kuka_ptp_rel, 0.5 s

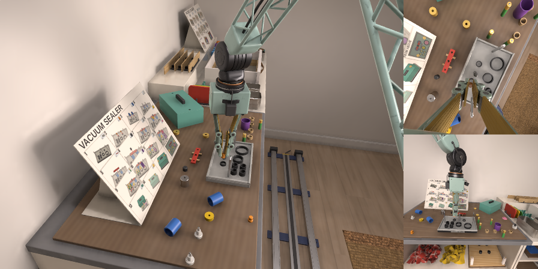R joints 52 32 108 1 40 20, 473 -563 97, 1 1 -100, -96 -28 -2, 11. Torso joints 69. Base. Camera 387 225 674, 17 -82 -55, -97 -22 2

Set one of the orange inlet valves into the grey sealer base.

PTP_REL {A1 0.04, A2 1.01, A3 0.67, A4 -0.01, A5 -1.69, A6 -0.04}
GRIP(8.8)
